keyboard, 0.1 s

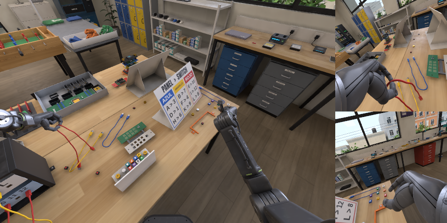R 299 518 489, -16 57 81, 98 0 19, 12, tips 13 22 104, 13 56 105, 6 36 62, -8 34 55, -18 33 50. L -483 491 348, 29 96 1, 5 0 -100, 0, tips 15 -30 90, 16 -44 92, 6 -38 53, -9 -36 47, -18 -35 43. Base. Head 0 48. Camera 742, 0 75 67, 100 0 0

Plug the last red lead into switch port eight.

R> x1 L> a2 r2 l1
